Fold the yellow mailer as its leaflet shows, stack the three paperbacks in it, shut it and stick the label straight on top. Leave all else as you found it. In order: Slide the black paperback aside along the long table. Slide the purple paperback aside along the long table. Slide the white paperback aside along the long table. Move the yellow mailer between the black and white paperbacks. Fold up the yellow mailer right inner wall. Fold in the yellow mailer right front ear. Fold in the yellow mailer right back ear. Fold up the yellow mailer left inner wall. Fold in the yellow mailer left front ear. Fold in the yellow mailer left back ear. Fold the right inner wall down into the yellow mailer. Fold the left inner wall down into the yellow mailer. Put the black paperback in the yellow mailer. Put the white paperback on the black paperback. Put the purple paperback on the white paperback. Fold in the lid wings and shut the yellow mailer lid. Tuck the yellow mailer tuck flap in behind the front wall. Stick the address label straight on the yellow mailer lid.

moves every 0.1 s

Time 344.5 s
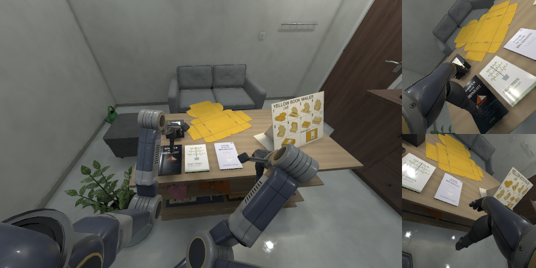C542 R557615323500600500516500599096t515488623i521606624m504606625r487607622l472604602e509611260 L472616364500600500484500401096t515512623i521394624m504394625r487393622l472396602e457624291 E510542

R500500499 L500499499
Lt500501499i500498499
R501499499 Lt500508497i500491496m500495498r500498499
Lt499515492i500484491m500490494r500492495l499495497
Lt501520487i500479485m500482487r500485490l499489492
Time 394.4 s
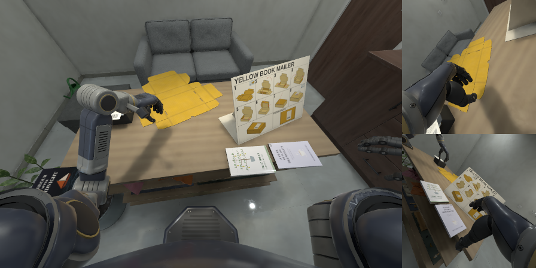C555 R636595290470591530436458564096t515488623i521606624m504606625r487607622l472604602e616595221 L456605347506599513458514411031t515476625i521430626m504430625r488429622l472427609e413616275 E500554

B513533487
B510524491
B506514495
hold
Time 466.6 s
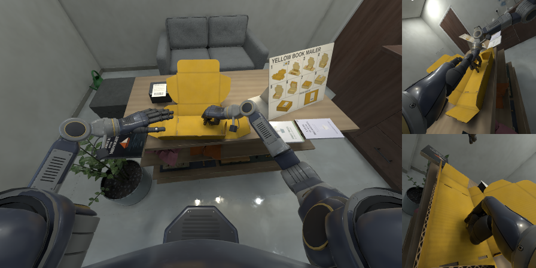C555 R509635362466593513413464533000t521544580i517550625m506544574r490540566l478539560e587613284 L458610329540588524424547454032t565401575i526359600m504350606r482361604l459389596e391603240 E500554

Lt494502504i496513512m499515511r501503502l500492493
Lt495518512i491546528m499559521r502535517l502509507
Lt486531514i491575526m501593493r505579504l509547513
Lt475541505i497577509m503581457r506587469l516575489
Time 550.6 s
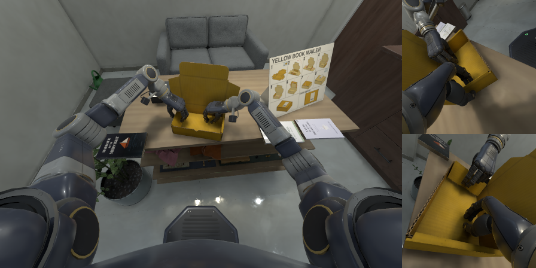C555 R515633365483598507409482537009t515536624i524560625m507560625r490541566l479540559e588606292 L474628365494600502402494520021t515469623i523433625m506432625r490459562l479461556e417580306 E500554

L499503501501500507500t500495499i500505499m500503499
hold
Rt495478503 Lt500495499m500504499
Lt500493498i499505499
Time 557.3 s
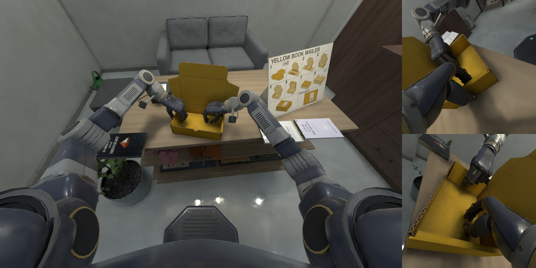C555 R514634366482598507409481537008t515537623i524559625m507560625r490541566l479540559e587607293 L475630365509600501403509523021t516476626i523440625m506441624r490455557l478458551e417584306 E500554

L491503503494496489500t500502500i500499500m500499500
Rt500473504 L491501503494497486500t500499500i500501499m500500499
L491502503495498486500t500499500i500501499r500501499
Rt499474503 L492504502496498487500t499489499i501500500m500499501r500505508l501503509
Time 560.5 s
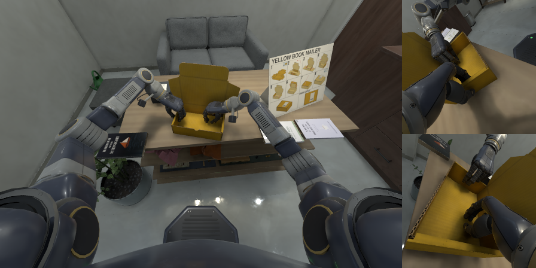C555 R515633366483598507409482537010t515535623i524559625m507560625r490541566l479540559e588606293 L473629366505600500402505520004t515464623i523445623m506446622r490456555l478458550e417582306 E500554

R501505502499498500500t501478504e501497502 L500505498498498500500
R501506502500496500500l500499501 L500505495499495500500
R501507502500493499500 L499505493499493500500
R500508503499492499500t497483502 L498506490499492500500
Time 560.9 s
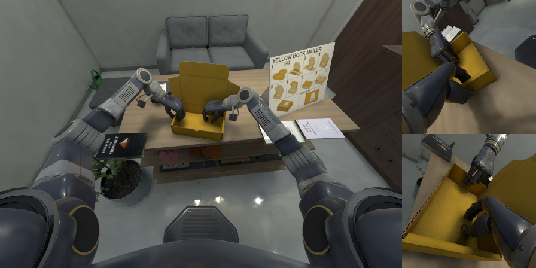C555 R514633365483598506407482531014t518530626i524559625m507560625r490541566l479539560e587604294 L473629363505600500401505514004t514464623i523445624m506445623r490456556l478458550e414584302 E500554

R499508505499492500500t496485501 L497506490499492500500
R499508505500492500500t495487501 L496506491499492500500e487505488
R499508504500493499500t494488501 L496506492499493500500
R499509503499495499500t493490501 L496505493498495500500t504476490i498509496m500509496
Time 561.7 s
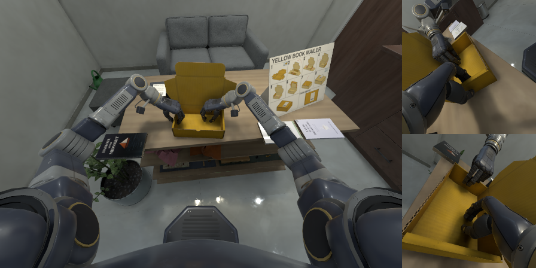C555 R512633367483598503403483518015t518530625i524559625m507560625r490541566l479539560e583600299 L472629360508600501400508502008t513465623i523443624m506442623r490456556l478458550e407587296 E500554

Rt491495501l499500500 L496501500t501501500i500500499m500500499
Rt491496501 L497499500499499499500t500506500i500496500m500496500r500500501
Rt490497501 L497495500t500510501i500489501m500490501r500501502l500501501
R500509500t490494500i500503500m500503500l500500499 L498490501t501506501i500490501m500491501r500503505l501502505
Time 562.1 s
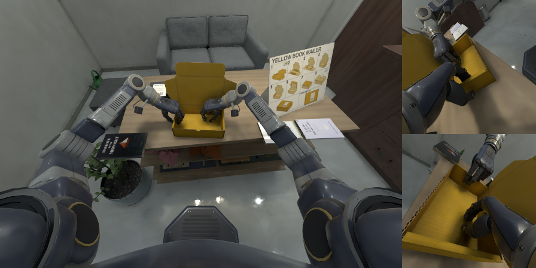C555 R512633367483599503403483519014t517531625i524559625m507560625r490541566l478539560e584600299 L471628360510600500400510501019t514470623i523437624m506436624r490456557l478459551e407587296 E500554

R500491496t490493500 L500483501t501506501i500492501m500493501r500503507l500501504
R501469490t490492499i500504500m500503500 L500475500t501505501m500496501r500501504l501501506
R503449483501501502500t501497500i500504500m500504500e516488500 L496464495501496498500t500506500i500496500m500496501r500499503e489486497
R507445477502504502500t506502500 L491458489502492496500r500500502l501501504
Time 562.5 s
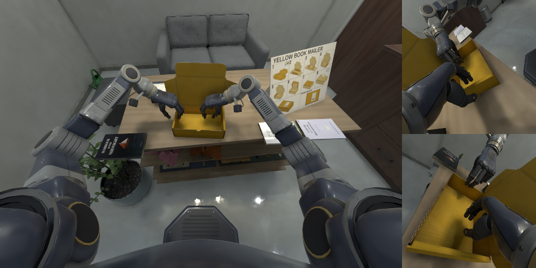C555 R513621362483598503404482519026t508524625i524564625m507564625r490541566l478539559e588598297 L470617358511599501401511499034t515477624i523428625m506429625r490459563l479461558e404583293 E500554

R517456469503511505500t507500500i500505500m500505500 L481468482503485492500t500505500i500495500m500495500r500501503l500500502
R527469464505518508500t504501499i500503500m500502500 L473483477505478488500t500503500i500497500m500497500r500501501l500500501
R533481461506523510500t502496500i500506500m500506500 L470491475506475486500t500506500i500494500m500494500r500501501e474534436
R536489459506525511500t500498500i500503500m500503500 L470493474506475485500t500503500i500497500m500497500e484535432
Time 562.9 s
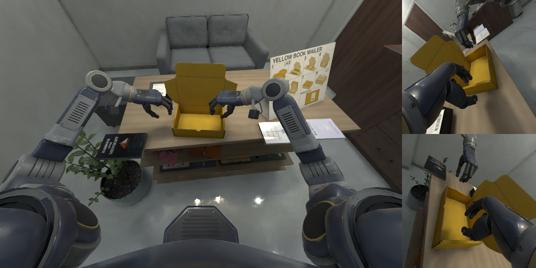C555 R524605349475595516414470541030t515524624i524569625m507569625r490541566l478539559e599607280 L460607350525596514409528471045t515483624i523423625m506423625r490460566l479461560e392591273 E500554

R537492459507526512500t500493500i500507500m500507500 L470496473506475485500t500504500i500497500m500496500
R537493461507526511500t500498500i500502500m500502500 L470497473506474486500
R537496468507522509500t500494500i500506500m500506500 L472500474506477489500
R537501476506519508500 L475503475506480492500
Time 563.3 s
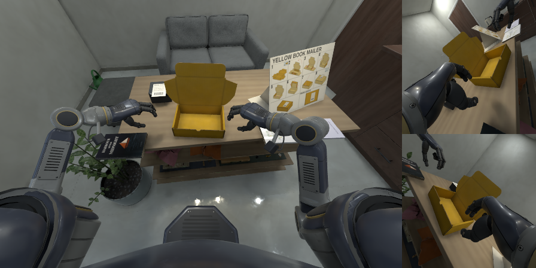C555 R538602335469588536438453563040t515520625i524574626m507574625r490541566l478539559e588626249 L449605341535588532431548446051t515486624i523421625m506420625r490460566l479461560e396609243 E500554

R534505481505517506500 L478506478505482493500
R527506489505512503500 L483507482505486495500
R521507496504507501500 L487505486505490498500e550530486
R520508498502505501500 L489505488504492499500e569536507
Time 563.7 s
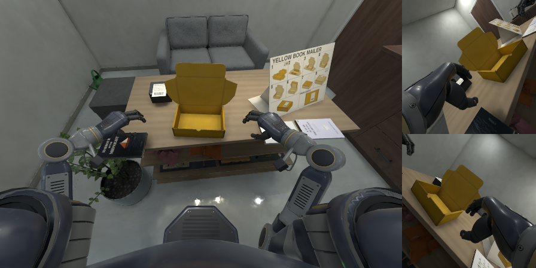C555 R551603329471582550458442570048t515516625i524578625m507578625r490541566l478539559e561633239 L440607333533581549451559436052t515486624i523420625m506420625r490460566l479461560e416623228 E500554

R520508498502505501500 L489506487503492499500e578532520
R519508497503505501500 L489507486503492499500e573520523
R520508497503505501500 L488509485503491498500
R526510497505507501500e480498501 L483511480505487498500
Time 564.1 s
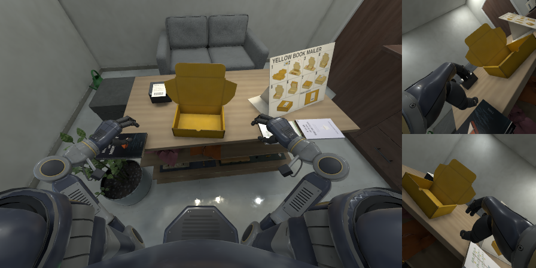C555 R561607328475578557465438570048t515516625i524578625m507578625r490541566l478539559e548633239 L433610327527576559463565434052t515486624i523420625m506420625r490460566l479461560e450633237 E500554

R534513497506509502500e481498500 L479514475506484498500
R538514497506510502500e485497500 L478516472507483497500
R546517497508513503500e489498501 L474521468509479496500e553483513
R552520497509515503500e493499501 L470527465511477496500e544483504
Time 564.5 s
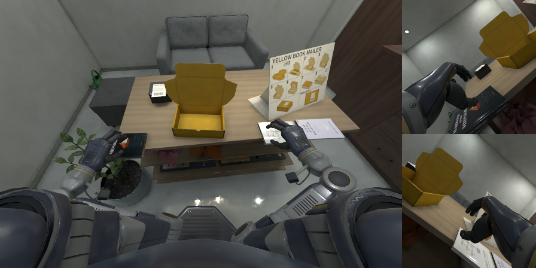C555 R576612328481572566476431568048t515516625i524578625m507578625r490541566l478539559e541632239 L424615317514568572482573435052t515486624i523420625m506420625r490460566l479461560e479628247 E500554

R554522497510515503500e498500502 L475534471512481497500e529487497
R551525497510514503500e501500501 L483539480511487498500e516492491
R539532498510511502500e499500500 L491537490509493499500e505498488
R523536499510507501500 L496529497506498500500e498502489
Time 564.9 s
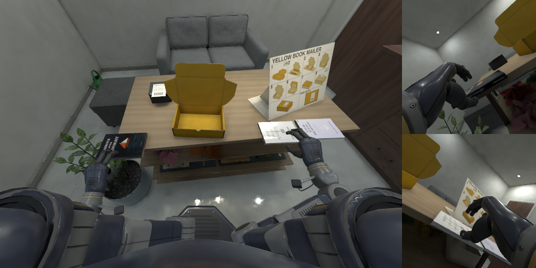C555 R599622328493560579494420560048t515516625i524578625m507578625r490541566l478539559e541632240 L414630307497554584502584446052t515486624i523420625m506420625r490460566l479461560e487624245 E500554

R510534499508504501500 L498516499503500500500e497502493
R503526499506502500500
R500514499
R499504499501500500500
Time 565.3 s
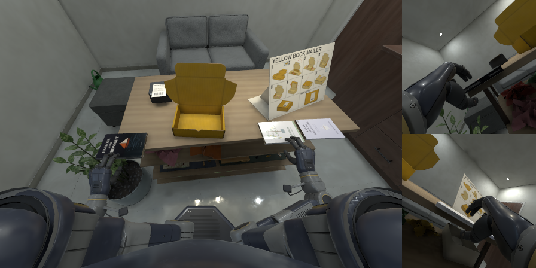C555 R604636328496551586498414551048t515516625i524578625m507578625r490541566l478539559e540631240 L414635307496550587502587450052t515486624i523420625m506420625r490460566l479461560e487624243 E500554

R499500499
hold
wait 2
L499500499
R500499500
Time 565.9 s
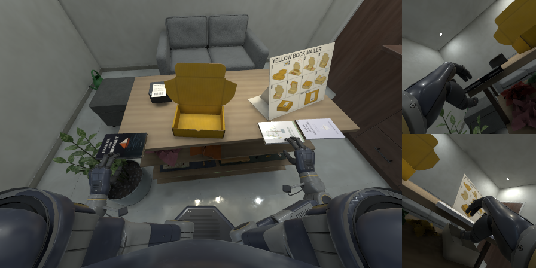C555 R604636328496550586498414550048t515516625i524578625m507578625r490541566l478539559e540631240 L414635307496550586502587450052t515486624i523420625m506420625r490460566l479461560e486624243 E500554

hold
hold
hold
L500501510t501496500i500501500m500501500e499501493
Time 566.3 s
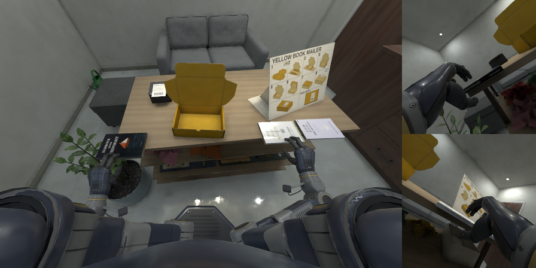C555 R604636328496550586498414550048t515516625i524578625m507578625r490541566l478539559e540631240 L413636307496550586502587450052t515486624i523420625m506420625r490460566l479461560e486624243 E500554

L501502522t501489499i500504500m500505499r500499498l500500499e498501488
L501501523t500495500i500505500m500505500r500499500l501500500e497502491
L500500518t500497500i500505500m500505500r500500501
L499500511t500502500i500501500m500501500l500500501
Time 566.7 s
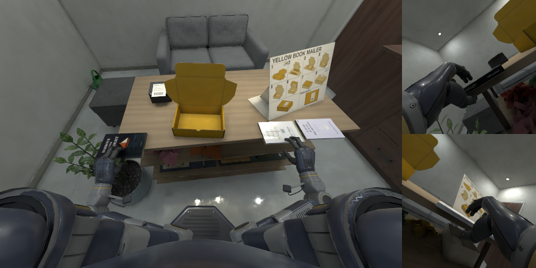C555 R604635328496550586498414550048t515516625i524578625m507578625r490541566l478539559e540631240 L414636317497550586502587450039t515480624i523426625m506425625r490460566l479461559e484625239 E500554

L499500506t500492499i500503500m500503499r500500499l500500499
L500499505t500498500m500503500r500500499l499500500
L500499504t500495500m500503500l500500499
L500500502t501485496i499508498m500508498r500500498l500500498
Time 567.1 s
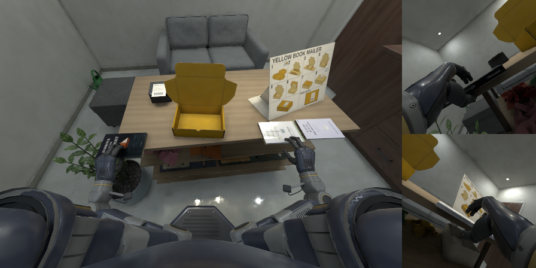C555 R604635328496550586498414550048t515516625i524578625m507578625r490541566l478539559e540631240 L413636319497550586502587450031t515474624i523429625m506429625r490460565l478461559e484626239 E500554

Lt500501500i500502500m500501500r500500501l501500500
Lt501491498i500505499m500505499r500500499l501500500
Lt502482494i499509498m500509497r500500497l501499498
Lt502479493i499510498m500510497r500500497l501500497
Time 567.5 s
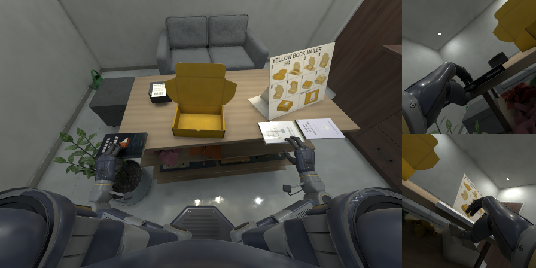C555 R604635328496550586498414550048t515516625i524578625m507578625r490541566l478539559e540631240 L414636319496550587502587450018t516465622i523434624m506433624r490460563l479460557e484626239 E500554

Lt502480493i499512497m499512496r500500497l500500498
Lt502479492i499514496m499515495r500500497l500500498
Lt502477491i499515496m499516494l500500498
L499501500t503476489i498516495m499517493r500499497l500499498
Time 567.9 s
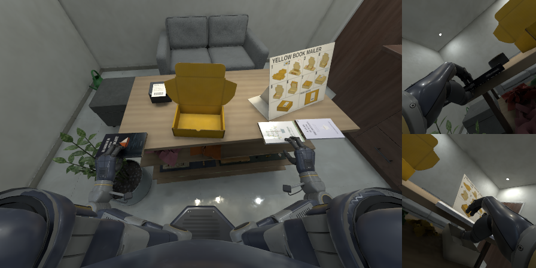C555 R604636328496550586498414550048t515516625i524578625m507578625r490541566l478539559e540631241 L414636319496549587502587451016t516464622i524434625m506433624r490460560l479460554e483626239 E500554

L499501500t503475489l500499498
L499500500r500499498l500499498
L499498501
L499497501t503476489r500499498l500499498
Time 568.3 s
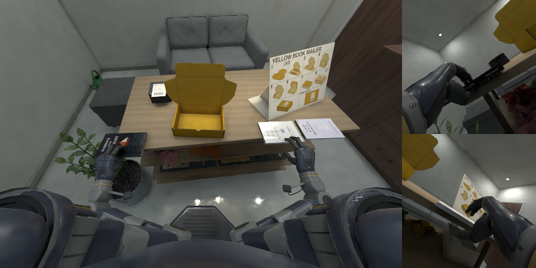C555 R604636328496550586498414550048t515516625i524578625m507578625r490541566l478539559e540631241 L413635320497549587502587451015t516464622i523434625m505434624r490459557l478459552e483626239 E500554

L499497500
Lt503473488i498518494m500519492r499499499e500500493
Le497500486
Le496500484
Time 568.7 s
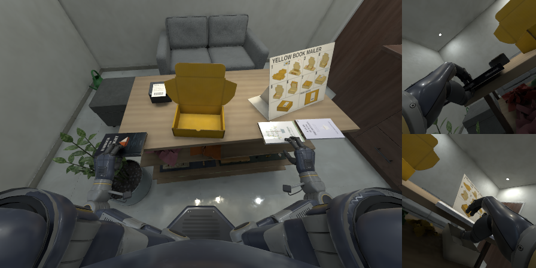C555 R604636328496550586498414550048t515516625i524578625m507578625r490541566l478539559e540631241 L413634320496549587502587451015t516464622i522435625m505434624r490458556l478458551e482626236 E500554

Le495500484
Le495500484
L500500500e495500485
Le494500485
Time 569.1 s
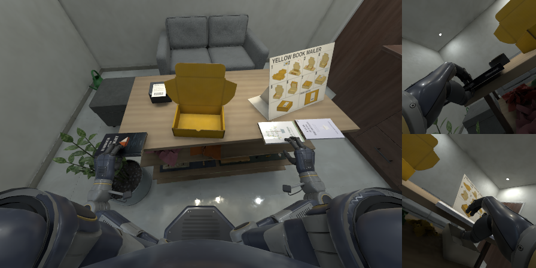C555 R604636328496550586498414550048t515516625i524578625m507578625r490541566l478539559e540631241 L413634320496549587502587451015t516464622i522435625m505434624r490458556l478458551e480626229 E500554

Le494500485
L500499500e494499486
L500492500e496499491
L500483501
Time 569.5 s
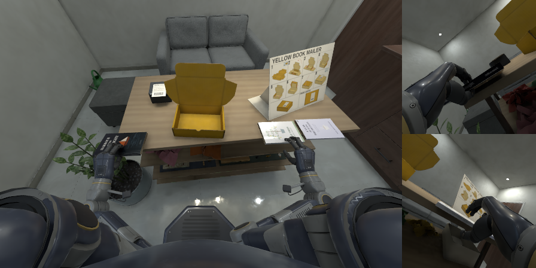C555 R604636328496550586498414550048t515516625i524578625m507578625r490541566l478539559e540631241 L413632320496550587502587450013t516464622i522437624m505436624r490458556l478458551e477626224 E500554

L500471503497499500500
R500499499 L500461504495499500500t503471487i499517494m500517492r500499500
L501452504494500500500
L504445505494501500500
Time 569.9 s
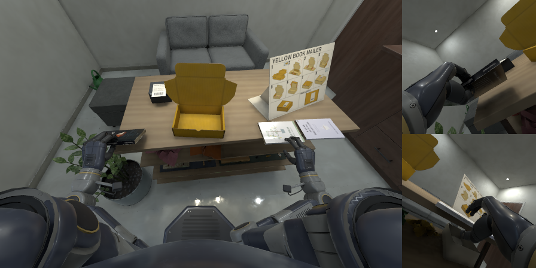C555 R604635328496550586498414550048t515516625i524578625m507578625r490541566l478539559e540631240 L414614322496557582502582443010t516463622i523437625m506438624r490457556l478458551e475627223 E500554

L516447510495501499500
L529455513495501499500
L540467515497501500500
L547477516498502500500
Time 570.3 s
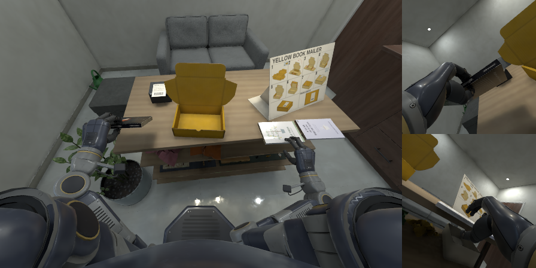C555 R604636328496550586498414550048t515516625i524578625m507578625r490541566l478539559e540631240 L428597329498563578501578437010t516463622i523437625m506438624r490457556l478458551e468629225 E500554

L551485516499503499500
L552489517500502500500
L553491516499502500500
L553492515499502500500
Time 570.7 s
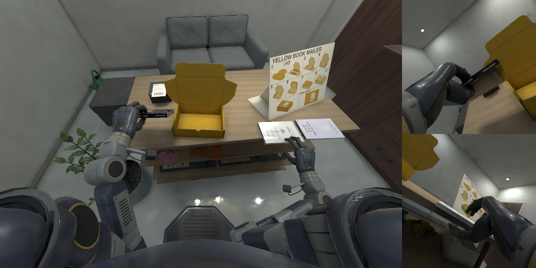C555 R604636328496550586498414550048t515516625i524578625m507578625r490541566l478539559e540631240 L449593336501564577499577436010t516463622i523437625m506438624r490457556l478458551e462630223 E500554

L553494514500502500500t502473487i498518493
L554496512
L555499510499501500500
L556500509
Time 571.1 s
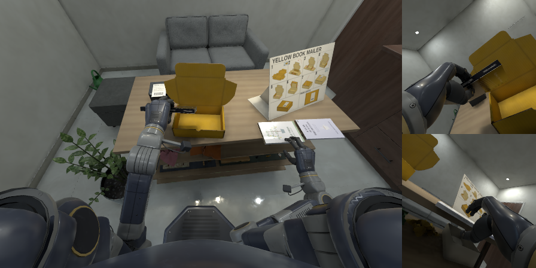C555 R604636328496550586498414550048t515516625i524578625m507578625r490541566l478539559e540631240 L477592342502566575497575434010t516463622i524438625m506438624r490457556l478458551e452633233 E500554

L554501509
L552501508
L545500506
L536500504
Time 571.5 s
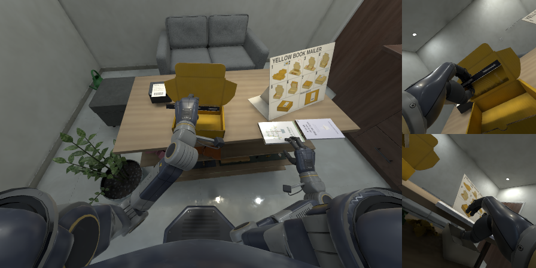C555 R604636328496551586498414551048t515516625i524578625m507578625r490541566l478539559e540631240 L498593346502566576497576435010t516463622i524438625m507438624r490457556l478458551e444631258 E500554

L519499501
L505499499
hold
hold
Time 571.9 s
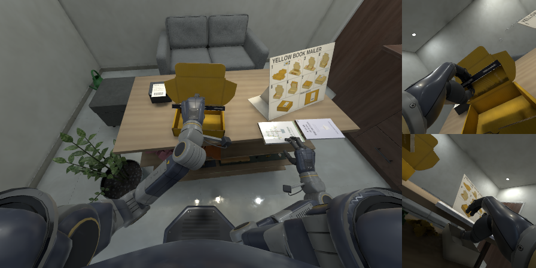C555 R604636328496550586498414550048t515516625i524578625m507578625r490541566l478539559e540631240 L502593346502566575497575434010t516463622i525438625m507438624r490457556l478458551e445630264 E500554

hold
L499499499500500500500
L499506506497500500500
L500518518494499500500
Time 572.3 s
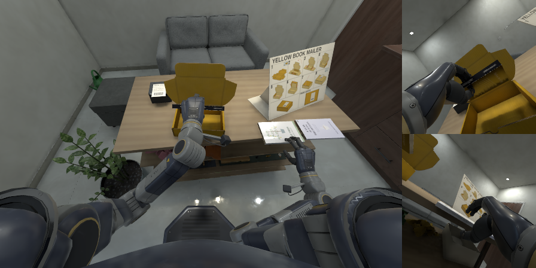C555 R604636328496550586498414550048t515516625i524578625m507578625r490541566l478539559e540631240 L501596349502568573497573432010t516463622i525438625m507438624r490457556l478458551e445629264 E500554

L500528525492499500500
L500533524492499499500
L500533518494500499500
L500529510497500500500
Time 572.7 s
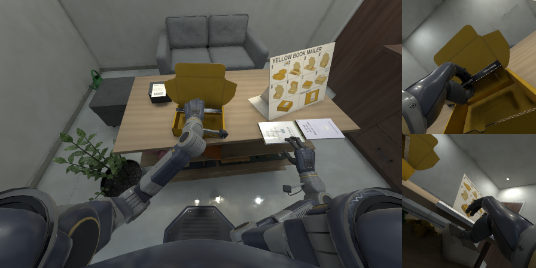C555 R604636328496551586498414551048t515516625i524578625m507578625r490541566l478539559e540631240 L502609358502576566499566424010t516463622i525438625m507437624r490457556l478458551e444629266 E500554

L499523504
L499516502
L500510500
L500503499
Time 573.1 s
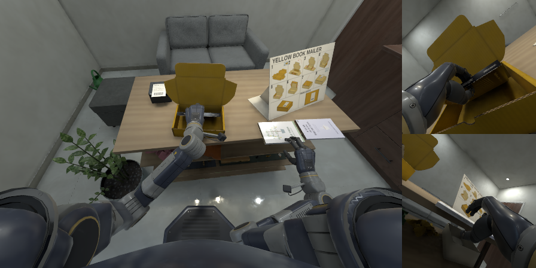C555 R604636328496550586498414550048t515516625i524578625m507578625r490541566l478539559e540631240 L502618359502576565499565424010t516463622i525438625m507437624r490457556l478458551e444630262 E500554

hold
Lt503473488
Lt502478491i497515494m499514493
Lt502482493i497513495m499513494
L499500498502500500500t501490497i498506498m500506497
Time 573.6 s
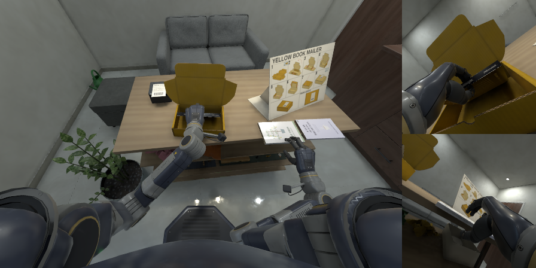C555 R604636328496550586498414550048t515516625i524578625m507578625r490541566l478539559e540631240 L502618359502576565499565424011t516464623i524438625m506438624r490457556l478458551e444630262 E500554

L499501495504500500500t500499500i501500500m500499500
L499501493505501500500t500500499i501498500m500498500
L499501493506501500500m500498500
L499501494t500499499
